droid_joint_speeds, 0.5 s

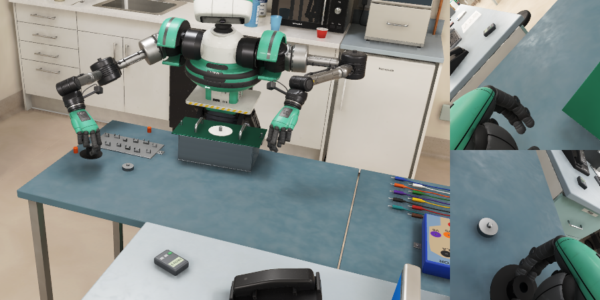R joints 67 44 -44 67 88 -76 -48, 619 -271 913, 0 0 -100, 52 86 0, 24, tips 15 26 125, 24 64 126, 6 65 125, -10 40 62, -21 39 55. L joints 70 95 -61 125 81 -54 19, 450 329 971, 0 1 -100, -96 27 0, 23, tips 15 -28 125, 24 -66 125, 6 -66 126, -10 -40 66, -22 -39 60. Torso joints 236. Base. Camera 2049 599 1750, -86 -24 -45, -30 95 6

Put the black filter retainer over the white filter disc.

[0.03, -0.04, 0.02, 0.47, 0.11, -0.26, 0.07, 0.91, 0.001, 0.006, -0.002, -0.001, -0.005, -0.002, 0.001, -0.005, -0.001, 0.001, 0.002, -0.006, -0.002, 0.002, -0.007, 0.00, 0.00, 0.00, 0.00, 0.00, 0.00, 0.00, 0.76, 0.000, 0.000, 0.000, 0.000, 0.000, 0.000, 0.000, 0.000, 0.000, 0.000, 0.000, 0.000, 0.000, 0.000, 0.000, 0.000, 0.000, 0.000, 0.000]
